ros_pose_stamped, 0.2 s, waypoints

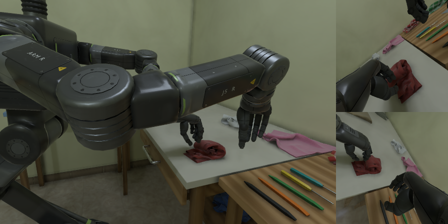R 608 -240 938, 0 0 -100, 53 85 0, 37, tips 15 21 124, 21 73 125, 4 73 125, -12 73 122, -28 75 109. L 525 -61 858, 27 7 -96, -93 -24 -28, 16, tips 15 -31 124, 21 -62 125, 4 -62 125, -12 -62 122, -28 -64 109. Base. Camera 335 -689 1139, 14 96 -26, 99 -13 4
right_pose: {position: {x: 0.6078, y: -0.2398, z: 0.9375}, orientation: {x: -0.275, y: -0.961, z: -0.001, w: 0.001}}
right_gripper: {position: 0.0370}
right_thumb: {thumb_x: 0.0153, thumb_y: 0.0208, thumb_z: 0.1241}
right_index: {index_x: 0.0210, index_y: 0.0729, index_z: 0.1249}
right_middle: {middle_x: 0.0040, middle_y: 0.0726, middle_z: 0.1248}
right_ring: {ring_x: -0.0123, ring_y: 0.0728, ring_z: 0.1216}
right_little: {little_x: -0.0275, little_y: 0.0751, little_z: 0.1090}
left_pose: {position: {x: 0.5249, y: -0.0613, z: 0.8577}, orientation: {x: -0.784, y: 0.605, z: -0.089, w: 0.112}}
left_gripper: {position: 0.0158}
left_thumb: {thumb_x: 0.0153, thumb_y: -0.0308, thumb_z: 0.1243}
left_index: {index_x: 0.0207, index_y: -0.0615, index_z: 0.1253}
left_middle: {middle_x: 0.0042, middle_y: -0.0616, middle_z: 0.1255}
left_ring: {ring_x: -0.0123, ring_y: -0.0619, ring_z: 0.1217}
left_little: {little_x: -0.0277, little_y: -0.0639, little_z: 0.1092}
base: {forward: 0.0000, left: 0.0000, turn_left: 0.000}

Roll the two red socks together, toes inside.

right_pose: {position: {x: 0.6073, y: -0.2399, z: 0.9373}, orientation: {x: -0.273, y: -0.962, z: 0.000, w: 0.001}}
right_gripper: {position: 0.0364}
right_thumb: {thumb_x: 0.0153, thumb_y: 0.0209, thumb_z: 0.1241}
right_index: {index_x: 0.0210, index_y: 0.0730, index_z: 0.1249}
right_middle: {middle_x: 0.0044, middle_y: 0.0718, middle_z: 0.1246}
right_ring: {ring_x: -0.0120, ring_y: 0.0723, ring_z: 0.1212}
right_little: {little_x: -0.0273, little_y: 0.0755, little_z: 0.1094}
left_pose: {position: {x: 0.5226, y: -0.0631, z: 0.8497}, orientation: {x: -0.770, y: 0.610, z: -0.118, w: 0.144}}
left_gripper: {position: 0.0122}
left_thumb: {thumb_x: 0.0152, thumb_y: -0.0326, thumb_z: 0.1242}
left_index: {index_x: 0.0207, index_y: -0.0607, index_z: 0.1253}
left_middle: {middle_x: 0.0041, middle_y: -0.0610, middle_z: 0.1254}
left_ring: {ring_x: -0.0124, ring_y: -0.0613, ring_z: 0.1217}
left_little: {little_x: -0.0276, little_y: -0.0632, little_z: 0.1092}
base: {forward: -0.0004, left: 0.0003, turn_left: -0.001}
